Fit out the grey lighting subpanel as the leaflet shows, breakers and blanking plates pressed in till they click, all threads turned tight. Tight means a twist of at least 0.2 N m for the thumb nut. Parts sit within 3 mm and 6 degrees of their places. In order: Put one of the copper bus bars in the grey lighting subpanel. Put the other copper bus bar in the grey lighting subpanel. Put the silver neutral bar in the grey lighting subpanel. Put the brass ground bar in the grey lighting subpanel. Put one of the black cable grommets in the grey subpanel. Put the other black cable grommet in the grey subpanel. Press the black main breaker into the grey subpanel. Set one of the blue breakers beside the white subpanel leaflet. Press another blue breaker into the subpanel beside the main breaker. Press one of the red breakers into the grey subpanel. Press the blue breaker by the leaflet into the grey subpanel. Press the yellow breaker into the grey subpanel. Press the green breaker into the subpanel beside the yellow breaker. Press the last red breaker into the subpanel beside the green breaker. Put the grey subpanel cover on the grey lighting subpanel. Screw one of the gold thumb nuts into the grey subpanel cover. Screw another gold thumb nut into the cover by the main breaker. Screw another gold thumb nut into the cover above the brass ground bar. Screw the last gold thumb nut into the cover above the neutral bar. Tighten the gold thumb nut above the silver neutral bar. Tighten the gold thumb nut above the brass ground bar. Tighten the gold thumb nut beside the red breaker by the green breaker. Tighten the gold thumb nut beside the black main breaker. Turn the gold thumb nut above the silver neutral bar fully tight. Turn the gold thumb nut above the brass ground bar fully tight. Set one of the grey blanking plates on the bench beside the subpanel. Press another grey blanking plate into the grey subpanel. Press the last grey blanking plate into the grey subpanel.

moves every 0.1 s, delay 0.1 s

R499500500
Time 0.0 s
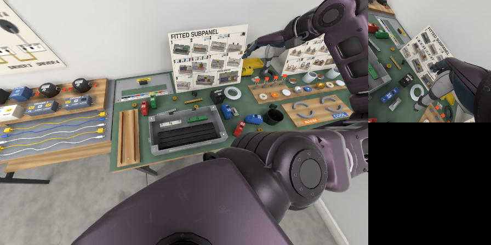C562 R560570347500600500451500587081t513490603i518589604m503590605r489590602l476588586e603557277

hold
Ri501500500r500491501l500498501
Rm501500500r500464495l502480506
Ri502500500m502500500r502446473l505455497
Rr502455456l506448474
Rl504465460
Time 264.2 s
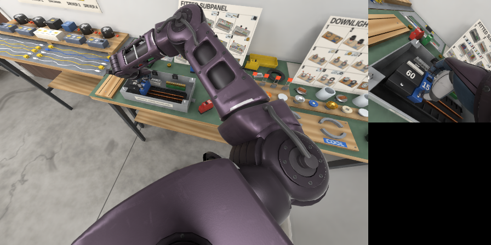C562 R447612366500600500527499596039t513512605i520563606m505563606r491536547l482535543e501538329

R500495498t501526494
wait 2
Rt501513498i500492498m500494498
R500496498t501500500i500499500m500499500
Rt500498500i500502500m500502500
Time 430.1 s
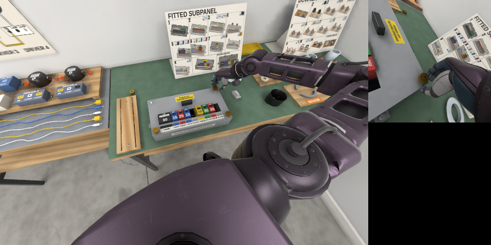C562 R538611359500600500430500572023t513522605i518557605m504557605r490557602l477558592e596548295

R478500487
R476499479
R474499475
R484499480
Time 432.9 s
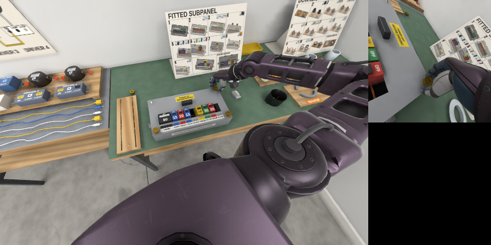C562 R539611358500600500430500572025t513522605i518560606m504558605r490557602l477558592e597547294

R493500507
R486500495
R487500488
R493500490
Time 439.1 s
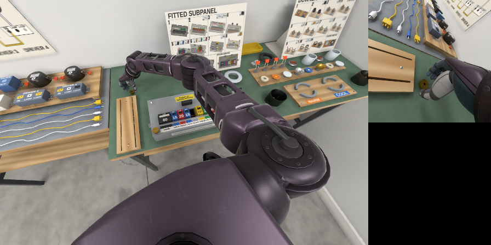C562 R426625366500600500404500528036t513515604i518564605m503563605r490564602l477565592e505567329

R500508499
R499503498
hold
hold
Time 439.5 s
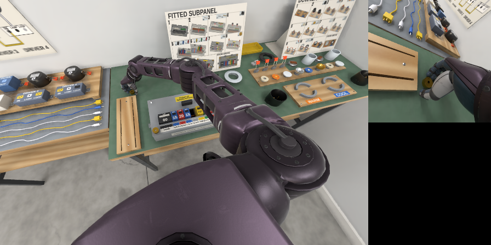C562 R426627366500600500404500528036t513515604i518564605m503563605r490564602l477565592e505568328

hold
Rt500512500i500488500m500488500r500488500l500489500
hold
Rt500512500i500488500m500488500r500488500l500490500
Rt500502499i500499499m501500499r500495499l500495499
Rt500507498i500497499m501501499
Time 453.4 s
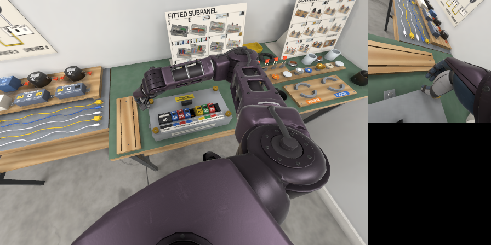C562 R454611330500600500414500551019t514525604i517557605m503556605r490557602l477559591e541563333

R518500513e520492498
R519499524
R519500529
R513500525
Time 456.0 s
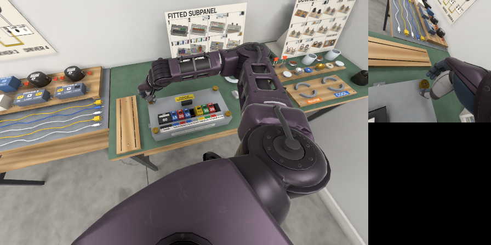C562 R458605338500600500414500552033t513517605i518562605m503562605r490563602l477564591e546558332

R499471499
R500484499
hold
hold
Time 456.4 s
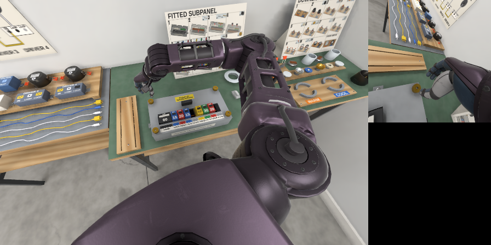C562 R458597338500600500414500551033t513517605i518562605m503562605r490563602l477564591e546554333

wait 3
Rt500497500i500504501m500496498r500499500
Rt500489501i498513502m500486490r500489496l501495500
Rt500480500i496522500m501475473r501474479l504479492
Rt500477499i495522498m502479465r502472462l505471477
Rt500482498i497515497m502489469r502483463l504476464
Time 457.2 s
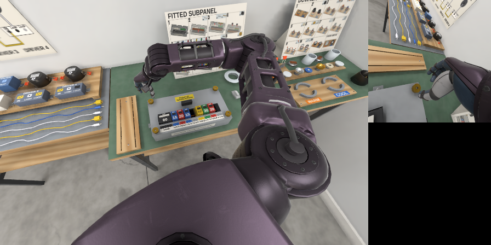C562 R458597338500600500414500551045t513503605i515578607m504542588r490544590l480551588e546554333

Rr500495474l501488468
Rm500500493r500500489l500498480
Rm500500497
Rt500509501i500495501r500500498
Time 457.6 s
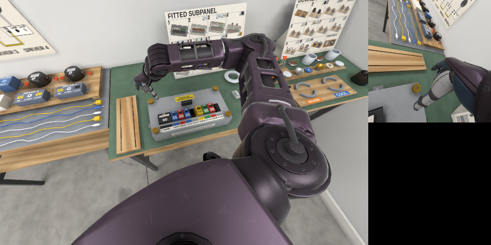C562 R458597338500600500414500551061t513490603i513589604m505537563r491533557l482532552e546554333

R500500499500495500500t500516501i500488501
R500500499500489500500
R500500499500485500500t500511500i500487500e506496499
R500500499500483500500t500513500i500487500
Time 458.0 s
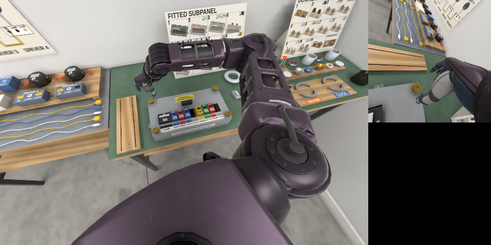C562 R458597338500600500410500543040t513504605i513577605m505537562r491533556l482533550e547554333

R500500499500482500500t500507500i500487500
R500501499500481500500t500506500i500495500
R500500499500480500500i500496500
R500500499500480500500
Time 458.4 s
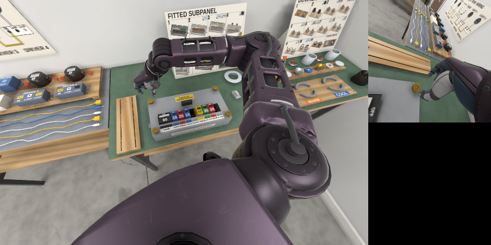C562 R459598338500600500402500519025t513513605i513565605m505537562r491533556l482533550e548553332

R500500499500480500500t500499500i499500500
R500501498500480500500t500504499i500495499r500500499l501500499
R500501498500480500500t500502500i500499500l501500500
R500501499500480500500t500506499i500494499l501500499
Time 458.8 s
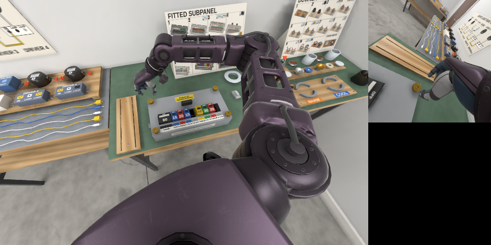C562 R459598337500600500400500491022t513515604i513562605m505537562r491533555l482533550e547554332

R500500499501480500500t500499500i500502500l500500501
R500500499501480500500t500499500i500501500
R500500499500480500500i500503501
R500501499500480500500e488502502
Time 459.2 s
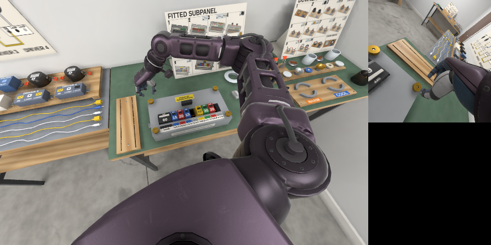C562 R459598337500600500407500464021t513516604i513562605m505537562r491533555l482533550e543556333

R500502499500481500500
R500504499500482499500
R500508499500484499500
R500510498501486500500
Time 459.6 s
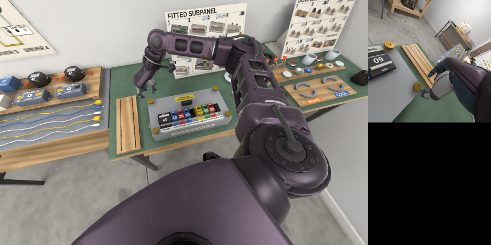C562 R459600338500600500420500441022t513516604i513563605m505537562r491533555l482533551e538557334

R500511498501490500500
R500510499500494500500
R500510499
R500509499
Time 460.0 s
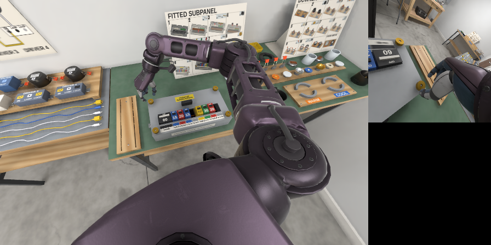C562 R459604338500600500428500431022t513516604i513563605m505537562r491533555l482533551e536560334

R499506498
hold
hold
R500499499
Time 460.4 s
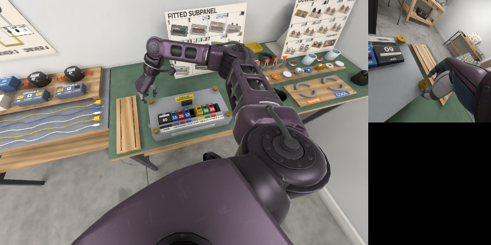C562 R459606337500600500428500431022t513516604i513563605m505537562r491533555l482533551e536561333

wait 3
R499505499
R499511500
R499512500
R500508500
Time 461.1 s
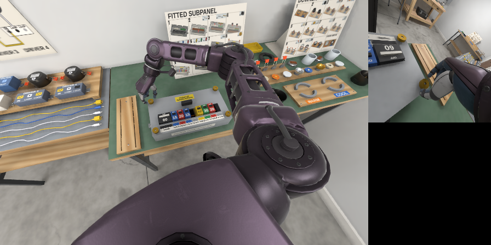C562 R459609338500600500428500431022t513516604i513563605m505537562r491533555l482533551e536562333

R500503499
hold
hold
Rt500512500i500488500
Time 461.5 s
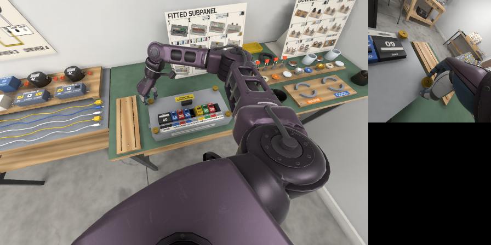C562 R459610338500600500428500431022t513516604i513563605m505537562r491533555l482533551e536563333

hold
Rt500512500i500488500
R500500499t500505498i501491497l500500499
Rt502518493i504478491m500500498r500501498l501500498
Rt504530485i507467482m500500497r500500497
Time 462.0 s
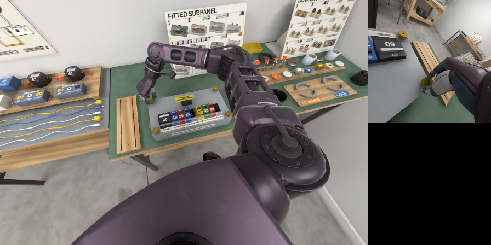C562 R459610338500600500428500431010t513524605i512556606m505537562r491533555l482533550e536563333

Rt504532484i507466481l501500498
Rt504534483i507464480m500500497r500500498l501500498
Rm500500497r500500498l501500498
Rr500500498l500500498
Rm500500497r500500498l500500498
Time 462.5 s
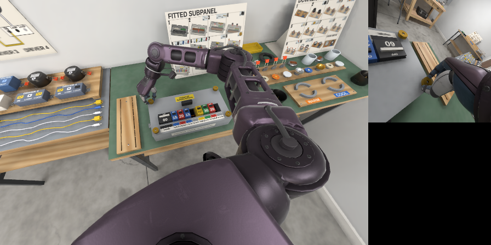C562 R459611338500600500428500431008t513526604i513555605m506537557r492533551l483533547e536563333

hold
Rm500500498r500501498l500501498
R500499499501502500500m500500498r500501498
R500499499501512500500e510495500
R500499499500524500500
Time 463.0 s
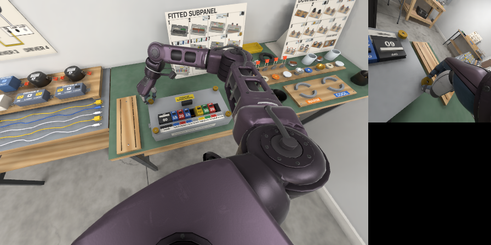C562 R459611338500600500426500433008t513525604i513555605m506537554r492534549l482534544e537562333

R500499499500530500500m500501499r500501499l500501499
R500500499500530500500
R499499500500529500500
R499499500500529500500
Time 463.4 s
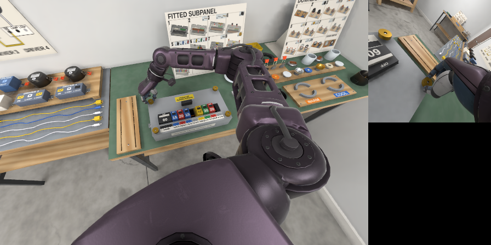C562 R459611338500600500406500466008t508526603i514555605m506538553r492535548l482535543e544561332

R499499501501527500500t511533483r500501499e511492499
R499499501501524501500
R499499501500522500500t514533482
R499499501500521500500
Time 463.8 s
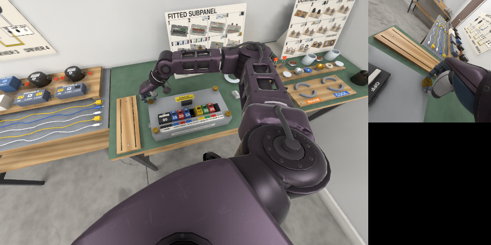C562 R459611338500600500400500500008t506526603i515554605m506538553r492536547l482535543e548559332

R499499501500520500500
R499499501501518501500t515534482i505466481
R500499501501512500500
R500499501501506500500
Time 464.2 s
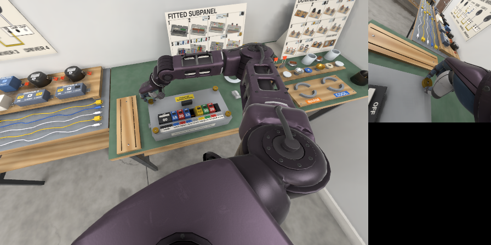C562 R459611337499600500403499525008t506526603i515553605m506538553r492536547l482535543e548560332

Rt517535481
hold
hold
R500499501500506499500
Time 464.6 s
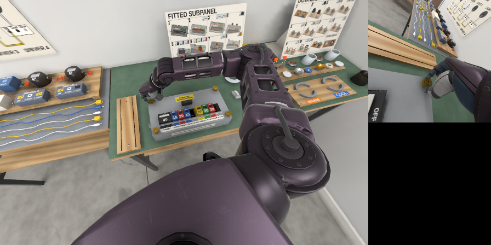C562 R459611338499600500404499527008t506525603i515554605m506538553r492536547l482535543e548560332

R500499501500510499500t518535480i506467481
R500499501500513500500
R500499501501514500500
R500499501501514500500t518536480i506467482
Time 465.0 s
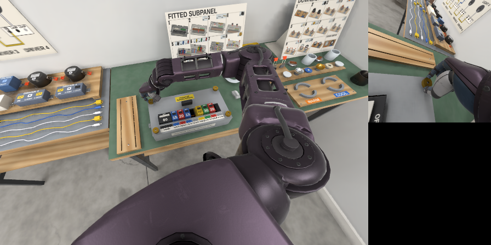C562 R459611338500600500408500539008t508525603i514554605m506538553r492536547l482535543e548561332

R500499501500514500500
R500499501500514500500e495501501
R500499500500514499500
R500499500501513499500
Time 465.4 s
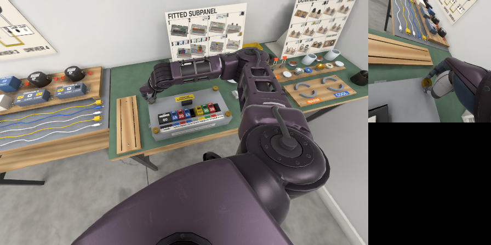C562 R459611338499600500416500554009t507525603i514554605m506538553r492536547l482535543e546562332

R500499501501512500500
hold
R500499500500504500500
hold
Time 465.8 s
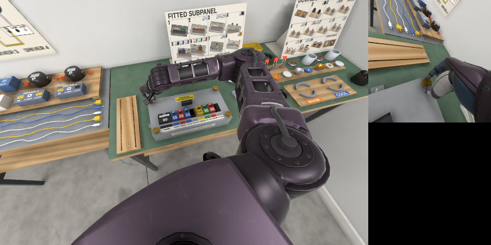C562 R459611338499600500423499563009t507525603i515553605m506538553r492536547l482535543e545563332

hold
R500499500500506499500
R500499500500510499500
R500499500500512500500
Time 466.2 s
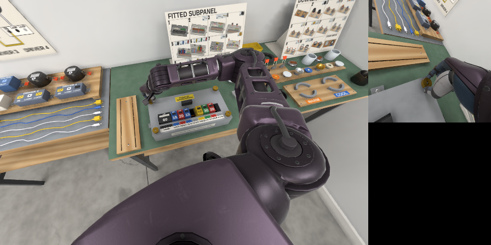C562 R459611338500600500425500566009t507525603i515553605m506538553r492536547l482535543e544563332

R501499500501513500500e493496502
R501499500501513500500e492489504
R501499500500513499500e489488504
R501499500500513499500e490488504
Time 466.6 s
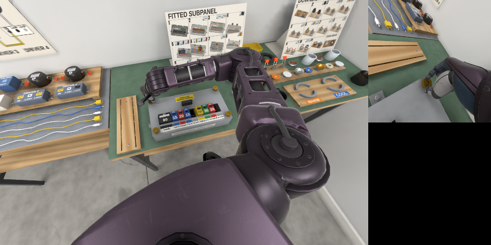C562 R459610338499600500436499577008t505525603i515553605m506538553r492536547l482535543e541561333

R501499501500513499500e489490503
hold
R501499500500505500500
Rt517534481i506471485
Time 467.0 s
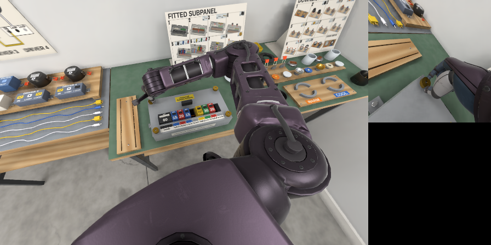C562 R460611339500600500447500585006t510526603i513551605m506538553r492536547l482535543e538558333

Rt504530484i506472483
Rt502528486i506474485
Rt502515495i503486494e496496501
Rt505498501i500501500
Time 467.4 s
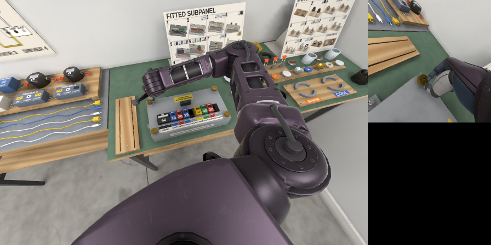C562 R460611339500600501449500586000t510538600i514546603m506538553r492536547l482535543e537558333

R493498490t505484505i499505501e497494501
Rt506482505i499507501
Rt505475506i499512501m500500502r500500501l500500501
Rt507471506i499512501m500499505r500497503l500499503
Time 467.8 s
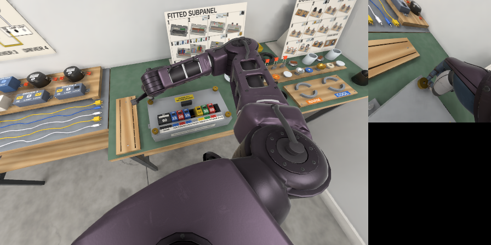C562 R459611339500600501448499586000t505539598i513551604m506538553r492536547l482535543e537556333

Rt509467506m500499504r500498505
Rt513467505m500500505r500499503l501499505
Rt516472502m500500505r500500502
Rt504498501r500501503l501499503
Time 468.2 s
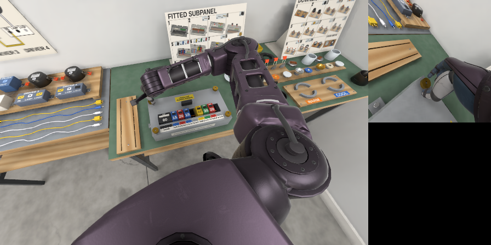C562 R459611338500600500447500585030t514507604i512562605m506537558r492534551l482533547e537557334

Rt497510500l500500501
Rt496514500r500501503l500500501e501494501
Rt496509500r500500502l500500501
R499498499e499492501
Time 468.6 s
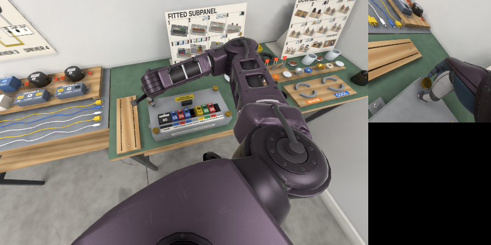C562 R459611338500600500447500585024t514513604i512562605m506537562r492535554l482533550e537555334

R499493499t499502500e500491501
R500484499e502487501
R505480507500495500500
R514482522500487500500
